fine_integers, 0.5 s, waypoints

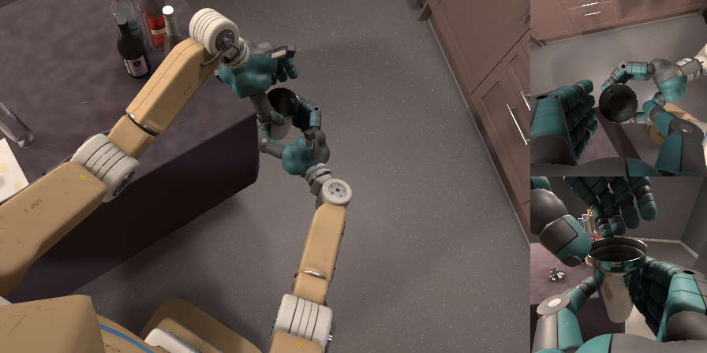R 730 92 192, 53 82 -21, 84 -55 0, 69, tips 0 -51 180, 43 44 184, 14 44 184, -14 44 184, -43 44 184. L 722 112 296, 28 -42 -87, -84 -55 -1, 89, tips 0 59 180, 43 -56 184, 14 -56 184, -14 -56 184, -43 -56 184. Camera 202 -123 1225, 33 15 -93, 52 -85 5
72988,9156,19195,-18135,-9810,-14660,6917,0,-5054,17998,4273,4443,18377,1424,4450,18378,-1425,4439,18377,-4273,4437,18376,72216,11228,29570,24816,-13408,6712,8882,0,5911,18023,4273,-5551,18369,1424,-5551,18369,-1424,-5552,18369,-4273,-5550,18369

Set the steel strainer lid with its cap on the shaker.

72902,9175,19286,-18144,-9811,-14665,5420,0,-2696,17614,4273,3367,18245,1424,3372,18246,-1424,3363,18245,-4273,3362,18245,68293,19810,28467,25398,-12964,6374,8991,0,5958,18017,4273,-5550,18368,1424,-5650,18368,-1424,-5645,18369,-4273,-5549,18368
